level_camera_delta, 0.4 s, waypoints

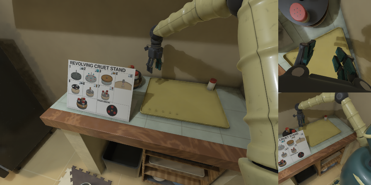R 104 432 786, 0 100 1, 83 0 56, 64. Base. Camera 595, 0 64 77, 100 0 0

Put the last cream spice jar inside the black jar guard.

R651509490500482500500 B500500500
